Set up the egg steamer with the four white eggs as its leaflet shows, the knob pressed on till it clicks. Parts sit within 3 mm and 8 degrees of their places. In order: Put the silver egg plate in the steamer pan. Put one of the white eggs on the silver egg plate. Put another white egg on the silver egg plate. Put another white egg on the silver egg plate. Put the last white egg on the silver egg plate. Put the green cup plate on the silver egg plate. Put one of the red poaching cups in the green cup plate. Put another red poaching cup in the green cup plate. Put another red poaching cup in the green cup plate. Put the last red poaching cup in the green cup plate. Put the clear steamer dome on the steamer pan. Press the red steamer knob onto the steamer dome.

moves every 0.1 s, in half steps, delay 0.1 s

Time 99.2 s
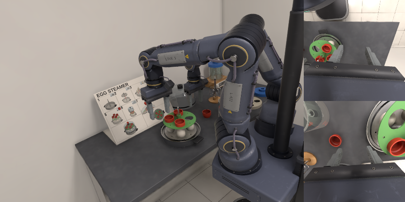C526 R545644510500600500420500440068e594544464 L494608431500600500413500451061e552537379

R548534525500464500500
R549532528500466500500
R551532529500468500500
R548532525500472500500
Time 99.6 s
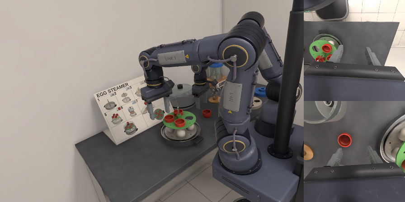C526 R555652516500600500438500422068e597543473 L494608431500600500413500451061e552537379

R538530519502478501500
R523528512502486501500
R513516506500492500500
hold
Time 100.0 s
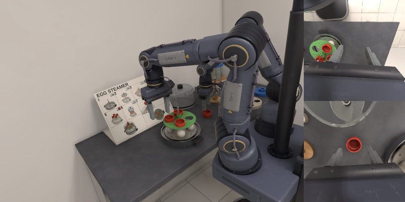C526 R560657519500600500448500415068e597543478 L494608431500600500413500451061e552537379

hold
hold
R501512498
R501526498501502498500
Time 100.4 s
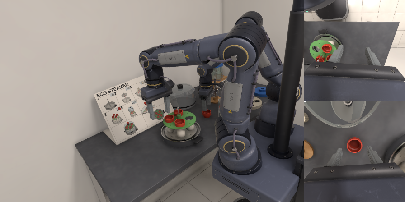C526 R560658519500600500448500415068e597544478 L494608431500600500413500451061e552537379

R503534499e472516503
R503534499500500500495e473516506
R503530499e481514509
R503524499e487510510
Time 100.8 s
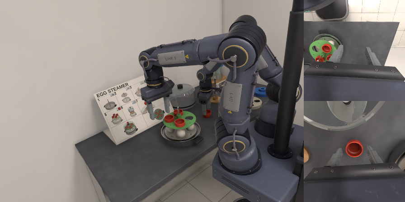C526 R560665519501600500447500415063e592547480 L494608431500600500413500451061e552537379

R501514498502500501495e493506506
Re497502503
R502498501500500500495
R502498501
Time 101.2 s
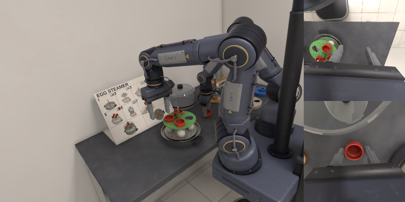C526 R560667518501600500447501415053e591547480 L494608431500600500413500451061e552537379

R502498501500500500495
hold
R503498499500500500495
hold
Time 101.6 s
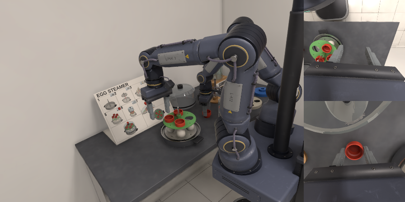C526 R560667519501600500447501415049e591548480 L494608431500600500413500451061e552537379

hold
R498478495
R492456488499496502500
R478440466499488502500
R465434445500480500500
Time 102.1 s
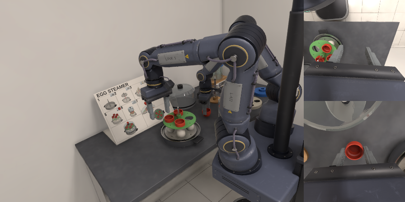C526 R558661517500600500449500414049e595544477 L494608431500600500413500451061e552537379

R455430434500474500500
R453428433500470500500e525484452
R453426433500470500500
R451426433500468500500
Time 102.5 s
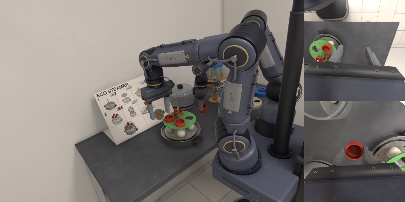C526 R549647503500600500467500406049e601540467 L494608431500600500413500451061e552537379

R445438430500470500500
R439454425500470500500
R440480428498474499500
R443498436497480501500
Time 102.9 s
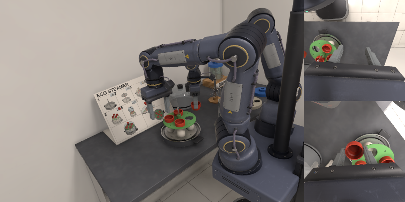C526 R537635489500600501488501401049e600541462 L494608431500600500413500451061e552537379

R457510453499488502500
R474514469499492502500
R488512484
hold
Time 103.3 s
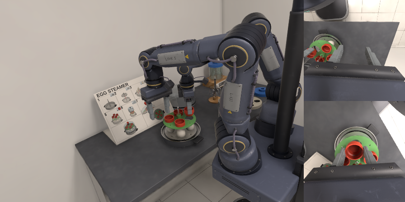C526 R528637479500600500497500400049e595543459 L494608431500600500413500451061e552537379

hold
R504498500
hold
hold
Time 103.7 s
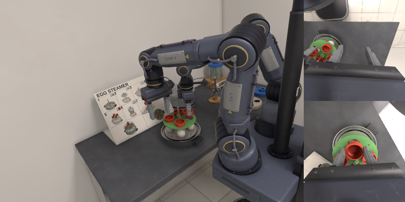C526 R528638479500600500497500400049e595543459 L494608431500600500413500451061e552537379

R504510500e493504490
R504520500503498499500e489506491
R504524502e489506495
R504520502e491504500
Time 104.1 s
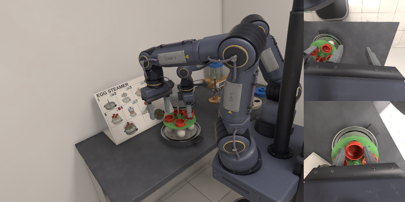C526 R528641479500600501498501400049e593544458 L494608431500600500413500451061e552537379

R504518502e491504500
R502516501e492504499
R503510499
hold
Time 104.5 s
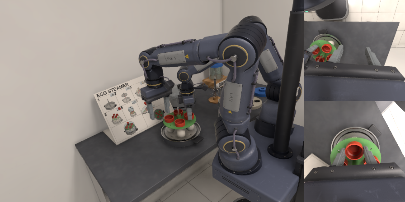C526 R528645480501600501498501400049e592545458 L494608431500600500413500451061e552537379

R503498499
hold
R503498499499500502512
hold
hold
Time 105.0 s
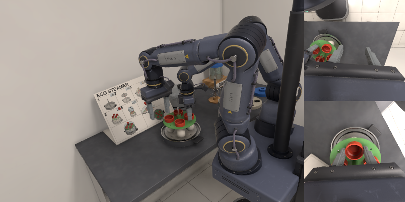C526 R528645479500600500498500400049e592545458 L494608431500600500413500451061e552537379

hold
hold
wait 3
R503482503
R504466511500502500495
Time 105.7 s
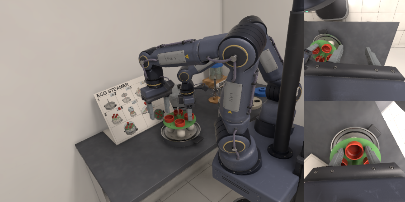C526 R529645479500600500498500400061e593545458 L494608431500600500413500451061e552537379

R505462533
R506472557500502504500
R507478584499504506500
R509482598500506509500
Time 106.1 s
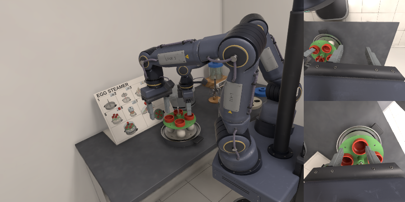C526 R529638488498600500496500400057e595543464 L494608431500600500413500451061e552537379

R509484604500506509500
R509486609502506510500
R507488612501506512500e501506546
R507488612501506512500
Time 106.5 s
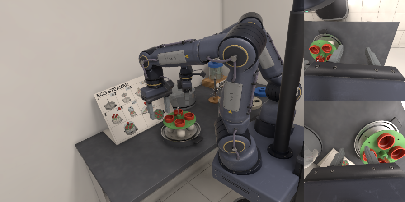C526 R530635510492600501492500400056e596543475 L494608431500600500413500451061e552537379

R507490612501508512500
R507492612503508512500
R507494612503508512500
R508494611503508512500
